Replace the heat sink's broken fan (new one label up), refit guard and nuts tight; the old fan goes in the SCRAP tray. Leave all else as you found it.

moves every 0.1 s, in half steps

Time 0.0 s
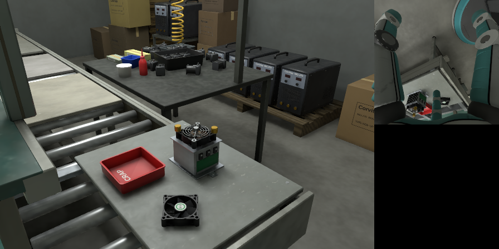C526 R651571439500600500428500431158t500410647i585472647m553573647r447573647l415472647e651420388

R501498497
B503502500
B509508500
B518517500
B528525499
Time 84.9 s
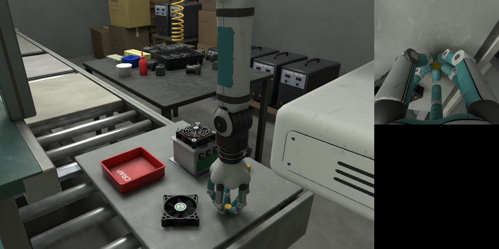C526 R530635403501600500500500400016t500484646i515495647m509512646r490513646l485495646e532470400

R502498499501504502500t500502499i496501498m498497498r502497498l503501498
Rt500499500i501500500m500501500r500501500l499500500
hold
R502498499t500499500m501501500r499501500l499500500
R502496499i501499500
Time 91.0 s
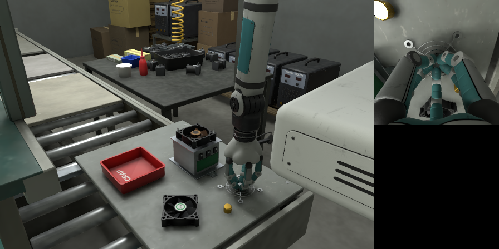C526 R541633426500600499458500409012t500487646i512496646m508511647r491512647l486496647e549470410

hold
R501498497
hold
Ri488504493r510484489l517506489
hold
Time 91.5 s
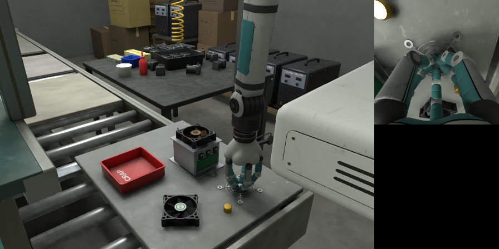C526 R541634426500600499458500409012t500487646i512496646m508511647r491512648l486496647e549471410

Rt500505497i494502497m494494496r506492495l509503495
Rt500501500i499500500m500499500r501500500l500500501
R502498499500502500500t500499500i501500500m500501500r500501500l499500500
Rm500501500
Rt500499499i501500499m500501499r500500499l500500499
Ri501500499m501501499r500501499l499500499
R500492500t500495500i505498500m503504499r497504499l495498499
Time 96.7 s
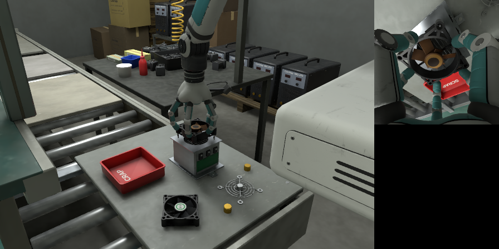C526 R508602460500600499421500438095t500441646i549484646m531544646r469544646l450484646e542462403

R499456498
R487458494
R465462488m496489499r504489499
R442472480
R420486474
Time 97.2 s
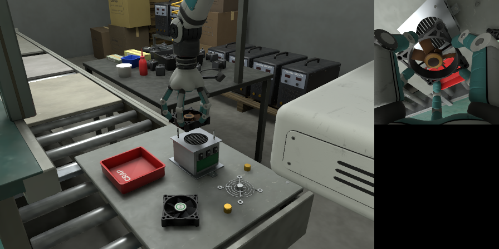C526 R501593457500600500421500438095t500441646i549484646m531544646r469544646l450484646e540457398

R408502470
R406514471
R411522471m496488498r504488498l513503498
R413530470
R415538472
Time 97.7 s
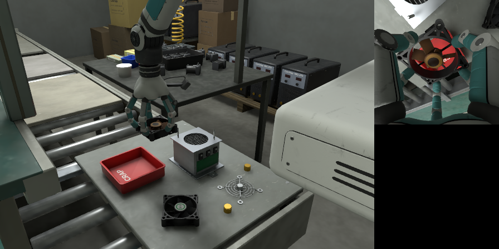C526 R475597450501600499421500438095t500441646i549484646m531544646r469544646l450484646e527467394

R420546474
R431554478
R448558482
R468556489
R485548495m497488499r503488499l513504498
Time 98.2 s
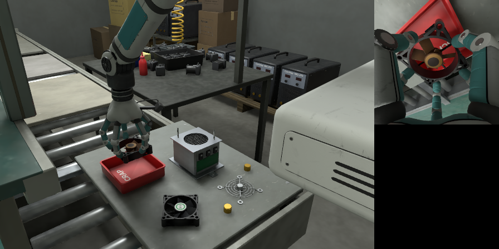C526 R458613444501600499421500438095t500441646i549484646m531544646r469544646l450484646e517486391

R497534497
hold
hold
hold
R503498501
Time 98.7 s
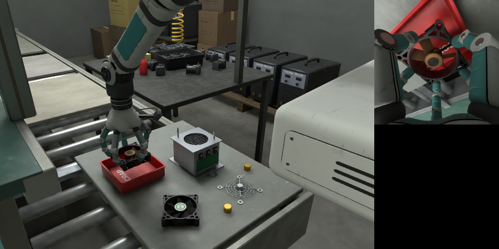C526 R457617444500600499421500438095t500441646i549484646m531544647r468544647l450484646e517490392

hold
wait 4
R504496500
hold
Ri487504498m498488498r503488498
hold
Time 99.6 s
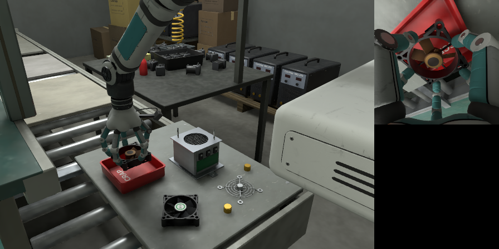C526 R457617444500600499421500438095t500441646i549483646m532544647r468544647l450484646e517490392

R502500499
R500518500
R500536500
R502546499
R503546501
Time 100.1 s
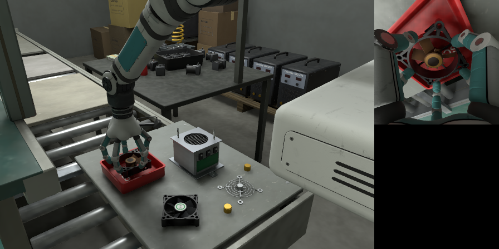C526 R457626444501600499421500438095t500441646i549483646m532543646r468544646l450484646e516497392

R503538501
R502528499
R502514499
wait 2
Rt500508500i490503499m498492499r502492499l510503499
Rt500503500i497501500m499497500r500497500l503501500
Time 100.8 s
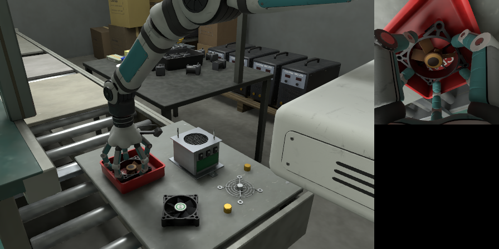C526 R457631444501600500421500438095t500441646i549483646m532543646r468544646l450483646e516504392

R504500499501502502500t500499500i501500500m501500500r499500500l499500500
Rm501501500
R504498499t500499500i501500500r500501500
R503494501i501500500m501501500r499501500l499500500
R503482501t500498500i502499500m502502500r498502500l498499500
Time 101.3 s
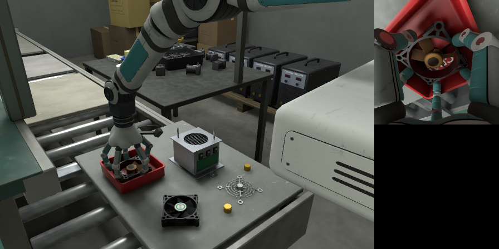C526 R457631444500600500421500439099t500438647i551483647m533545647r468546647l448483646e516503392

R502466499t500498500m502502500
R504452499i503499500m502502500r498502500l498499500
R509450494500502500500t500501500i505499500m502503500r498502500l496499500
R522458478500508500500t500502500m501502500
R539468458499516498500t500503500
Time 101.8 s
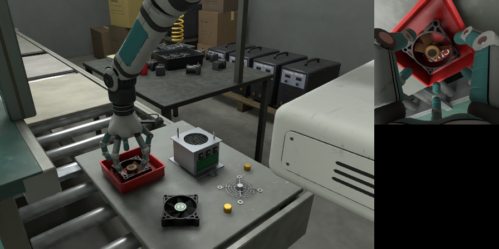C526 R459621442500600500419500441105t500438647i555481647m535548647r465548647l444482646e517490392

R558478440499524498500
R570488427500530500500
R574494421500534500500
R576498420498536501500
R576502422498534501500
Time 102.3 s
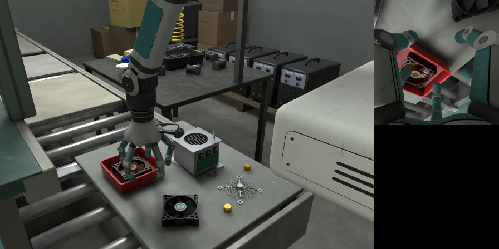C526 R476618423499600500406500467104t500440647i556481647m535548647r465548647l443482646e519469387

R575504423499534498500
R570504427499534498500
R565504431499530498500
R555504443498522501500
R541502458498516501500
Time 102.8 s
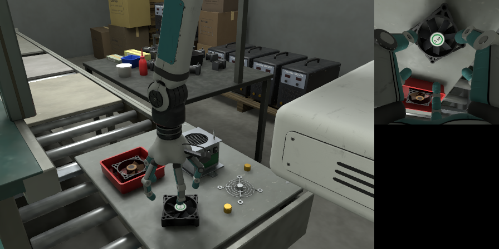C526 R493619405500600500400500493104t500440647i556481647m535548647r465548647l443482646e520460383

R523500478
hold
hold
hold
hold
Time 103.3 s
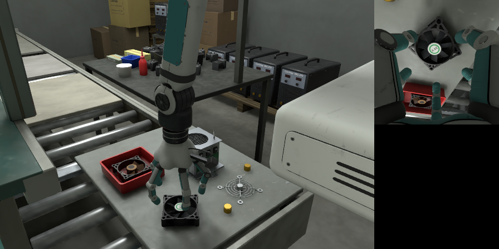C526 R497619401500600500400500498104t500440647i556481647m535548647r465548647l443482646e521459382

hold
R503520501t500497500i504499500m502503500r498503500l496499500
R503542503t500494500i507498500m504506500r496506500l493498500
R501552504500502500500t500494500
R503550501
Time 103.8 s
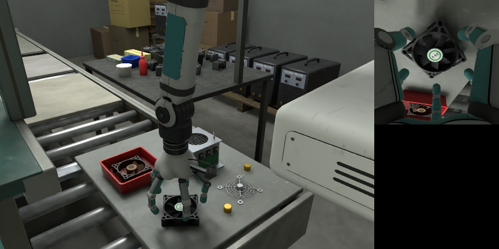C526 R496629402500600499400500499115t500434647i562479647m538553647r461553647l438480647e518466385

R504544499
R502536499
R502520499
hold
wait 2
Rt500506500i497501500m498497500r502497500l504501500
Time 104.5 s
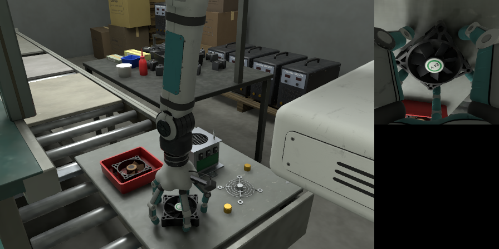C526 R497635401500600500400500499117t500434647i563479647m539554647r461554647l437480646e516474386

Rt500507500i495502500m497496500r503496500l505502500
Rm497496500r503496500l505502500
Rt500502500i495502500m497496500r503496500l505502500
Ri495502500m497496500r503496500l505501500
Ri495502500m497496500r503496500l505501500
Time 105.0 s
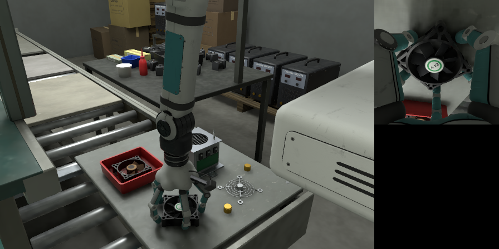C526 R497635401500600500400500499104t500440647i557481647m535549647r465549646l443482646e516474386

Rt500503500i495502500m497496500r503496500l505501500
Rt500505500i495502500m497496500r503496500l505502500
Rt500501500i495502500m497496500r503496500l505502500
Rt500499500i495501500m497496500r503496500l505502500
Ri495501500m498496500r502496500l505501500
Ri500499500m498496500r502495500l499500500
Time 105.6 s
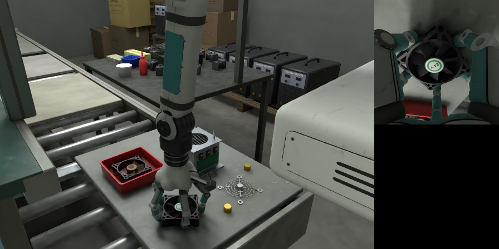C526 R497635401500600500400500499095t500440647i550484647m530543647r469544647l450484647e516473386

Rm498495500r502495500
Rm498495500r502495500
Ri500501500m498495500r503495500
Rm500499500r503496500
Rt500503500i497502500m498497500r502497500l504501500
Rt500507500i491503499m495493498r504494498l509503499
Rt500511499i486504498m492489497r507490497l513504498
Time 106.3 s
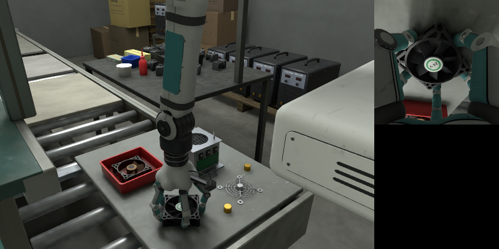C526 R497635401500600500400500499089t500439647i551483647m528539647r472540647l450484647e516473386

Rt500511499r507489497
R503488501500498500500m495491498r505491498l513504498
R503468501m496491498r504492498
R502442506500494500500l513503498
R503420514500488500500i487502498
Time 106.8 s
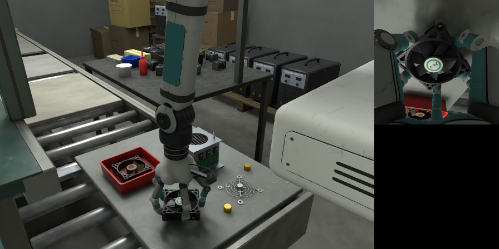C526 R497631402500600500400500498085t500440647i550484647m526538646r474538646l450484646e518468385

R507408527500482500500
R511408543500478500500
R514416557500476500500m497491498r503492499
R515424569500476500500
R516434578500476500500
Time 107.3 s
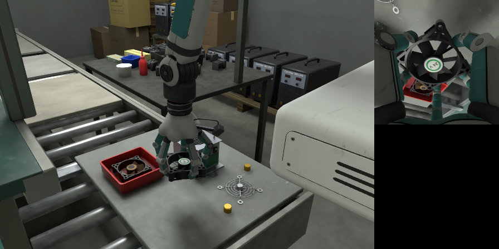C526 R499605415500600500403500476085t500440647i550483647m526538646r474538646l450484646e530450385

R519444585500474500500
R521456591500474500500
R521464595500476500500m498491499r502492499
R522474597500476500500
R520484598502474499500i486502497r501492499l513502498
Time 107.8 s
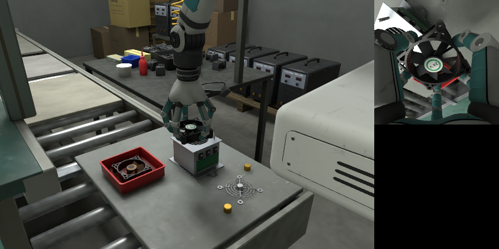C526 R504594440500600499411499454085t500440647i550483647m526538646r474538646l450484646e540449392

R519498591502476499500
R518512581500478500500
R514522561500484500500
R509530533502490499500
R505526513
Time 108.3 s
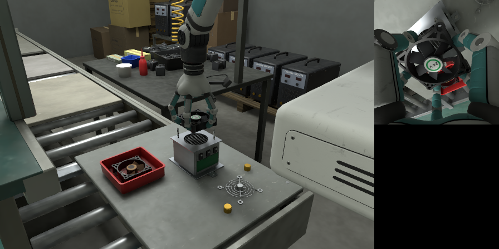C526 R508599459500600499421500439085t500440647i549483647m526537646r474537646l450484646e542459401

hold
Ri486501497m499492498r501492499
R501498497
hold
hold
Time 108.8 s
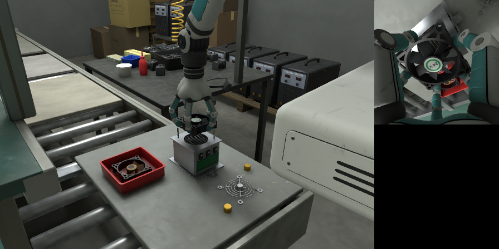C526 R508600460500600500421500438085t500440647i549483646m527537646r473537646l450484647e542461402

Rm500492499r500493499l514502497
R499498498
hold
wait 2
R504498499500498500500
R504502499
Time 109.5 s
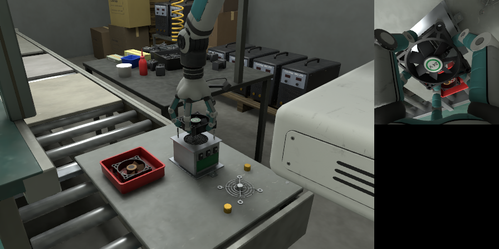C526 R508601459500600500422500438085t500440647i549483646m527537646r474537646l450483646e542461402

R504506499
R502508499m500493500r499493500
R502508499
R502508499
R502508499
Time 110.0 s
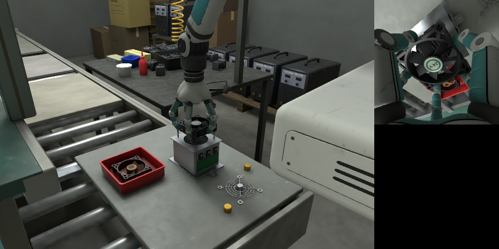C526 R508603459500600500422500438085t500440647i549483646m527537646r473537646l450483646e541463403

R502508499
R501508497
R501508497
R502508499
R502508499
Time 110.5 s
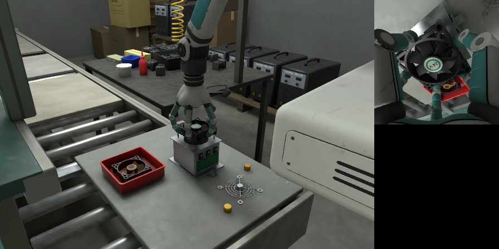C526 R508606459500600500422500438085t500440647i549483646m527537646r473537646l450483646e541465403

R502508499
R502508499
R502508499
R501508497
R501508497
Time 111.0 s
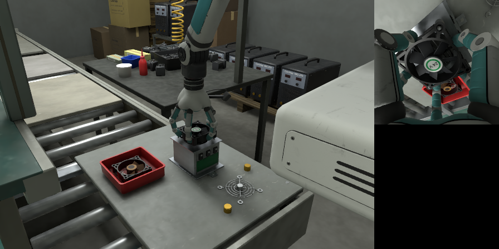C526 R508609459500600500422500438085t500440647i549483646m527537646r473537646l450483646e540467404

R502508499
R502508499
R502506499
hold
hold
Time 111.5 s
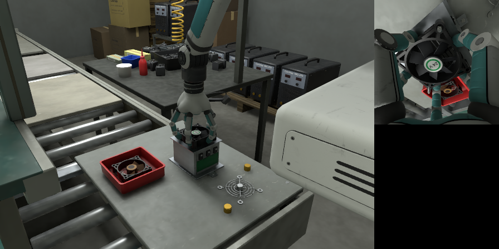C526 R508611459500600500422500438085t500440647i549483646m527537646r473537646l450483646e540469405

hold
R502498499500498500500t500505500i493501499m500497500r500497500l507501499
Rt500499500i499500500m500499500r500499500l501500500
R502498499500498500500i501500500m500501500r500501500l499500500
Rm501501500r499501500
Rt500499500i501500500r499501500l499500500
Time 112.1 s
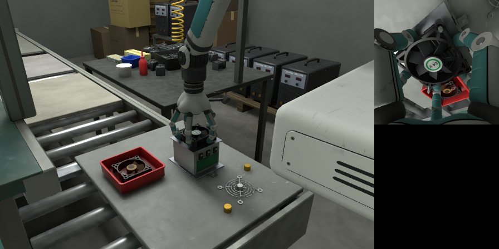C526 R508611460501600500423500437088t500438647i551482646m527538646r473538646l449483646e540469405

R501494497m501501500r499501500
R501478497t500495500i505498500m504504500r496504500l495498500
R502460499t500493500i510497500m509511500r491511500l490497500
R502450499t500492500i511497500m514517499r489514500l488497500
R504452499t500495500m514518498r491512500l492498500
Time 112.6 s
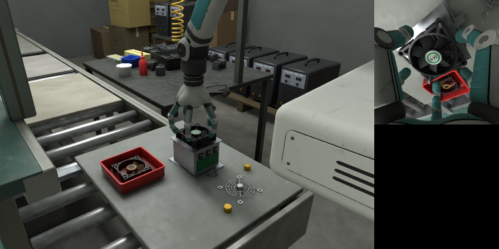C526 R508605459500600500423500437109t500431647i559480647m535548647r465547647l440480647e541464403

R502470499t500499500m506508500r495507500
Rt500502500i502500500m500501500
Rm497497501
Rt500503500
R503496497t500505500i498501500r501499500l502500500
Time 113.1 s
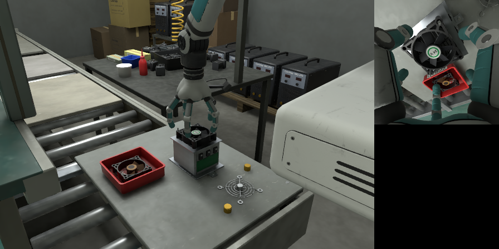C526 R508601459501600500423500437120t500431647i563479647m540555647r460554647l437479647e542461402

R513480488501496502500t500508500i495502500m497496500r503496500l505502500
R523464478501492502500t500510500i492503500m495494500r505494500l508503500
R544464459500488500500t500510500i490503500m494491500r506492500l510503500
R560478439500484500500t500507500i489504500m493491500r507491500l511503500
R569496431500480500500t500505500i489504500m493490500r507491500l511504500
